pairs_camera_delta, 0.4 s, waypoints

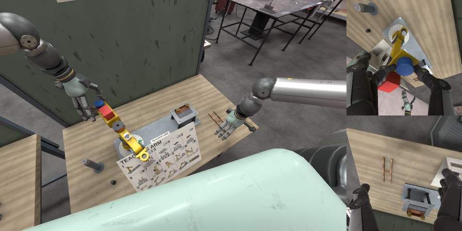R 313 55 712, 3 41 91, -70 66 -28, 126, tips 0 -86 138, 23 85 140, 0 85 140, -23 84 140. L -336 -54 566, 25 56 79, 18 -83 53, 37, tips 0 29 145, 23 -78 145, 0 -25 146, -23 -82 144. Base. Camera 836, 0 -56 -83

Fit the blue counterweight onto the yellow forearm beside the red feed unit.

R: position x=+0 y=+0 z=+0 thumb thumb_x=+0 thumb_y=+0 thumb_z=+0 index index_x=+0 index_y=+0 index_z=+0 middle middle_x=+0 middle_y=+0 middle_z=+0 ring ring_x=+0 ring_y=+1 ring_z=+0 | L: position x=-1 y=-11 z=-17 grip=+19 thumb thumb_x=+0 thumb_y=+9 thumb_z=+0 index index_x=+0 index_y=-16 index_z=-9 middle middle_x=+0 middle_y=-10 middle_z=+0 ring ring_x=+0 ring_y=-13 ring_z=-8 | base forward=+0 left=+0 turn_left=+0.0
